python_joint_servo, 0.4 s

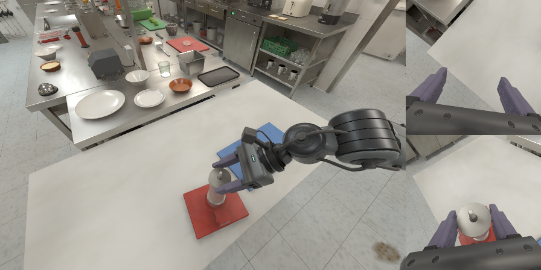R joints 90 81 -68 143 -51 18 -81, 371 -149 236, 29 71 -64, 93 -37 0, 58. L joints -1 117 18 105 -60 35 -105, 487 413 318, 44 -32 -84, -77 -62 -16, 94. Torso joints 336. Base. Camera 230 -33 616, 59 -28 -76, -43 -91 0
right.servo_j([1.576, 1.415, -1.188, 2.494, -0.888, 0.306, -1.420])
right.gripper.move(0.058)
left.servo_j([-0.013, 2.041, 0.317, 1.835, -1.051, 0.616, -1.829])
left.gripper.move(0.094)
torso.move(0.336)
base.move(0.000, 0.000, 0.000)

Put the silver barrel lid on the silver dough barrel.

right.servo_j([1.554, 1.420, -1.200, 2.498, -0.875, 0.286, -1.441])
right.gripper.move(0.048)
